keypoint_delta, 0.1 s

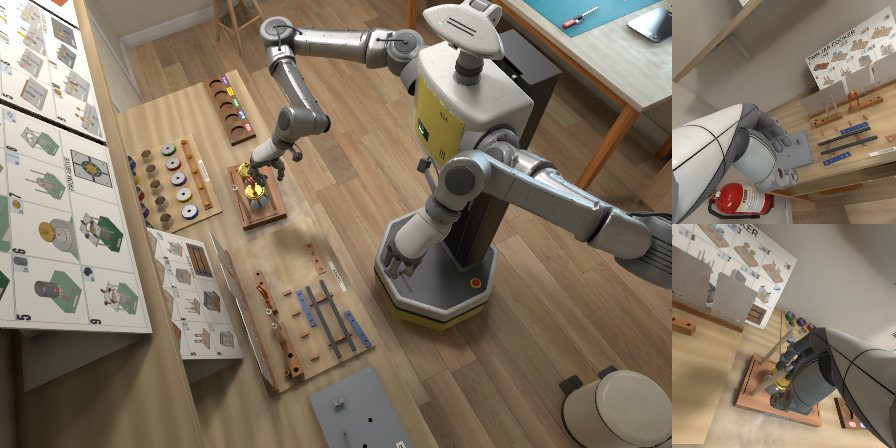R -284 1024 791, 0 100 0, -99 0 -10, 32, tips 14 25 135, 27 78 137, 5 70 133, -11 43 71. L 76 807 394, 0 100 0, 77 0 64, 35, tips 14 -25 134, 26 -77 136, 7 -77 135, -11 -43 71. Base. Camera 2061, -7 85 52, 100 8 0

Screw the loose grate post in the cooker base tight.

R497501503531500504469501499t495469499i491532498m502477455r500500499 L498500502497499496504499502t499500500i500501500r500500500 B500500500
